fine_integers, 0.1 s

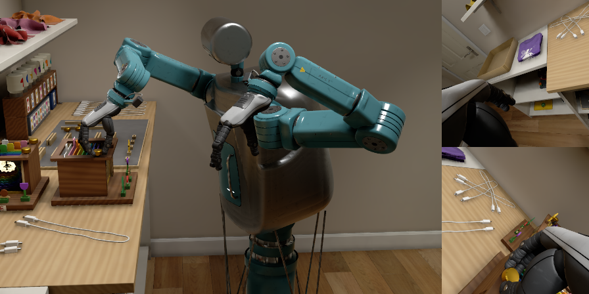R 537 44 153, -1 0 -100, 100 -9 -1, 16, tips 15 32 124, 24 62 125, 7 64 125. L 297 470 245, 0 0 -100, -91 -42 0, 96, tips 15 12 123, 21 -106 124, 4 -106 125. Base. Camera 705 1598 638, -30 -91 -30, -95 31 1
53739,4436,15336,-23169,-21118,37,1632,1498,3167,12407,2417,6214,12500,668,6384,12518,29721,46953,24540,26481,-16865,-23,9600,1521,1197,12310,2117,-10568,12423,409,-10622,12529,0,0,0

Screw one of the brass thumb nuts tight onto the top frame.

53749,4428,15436,-27397,-15405,8,323,1498,3067,12407,2417,6314,12500,568,6384,12518,29674,46937,24553,26475,-16869,-11,9600,1521,1197,12310,2116,-10568,12423,409,-10622,12529,-4,-21,-1
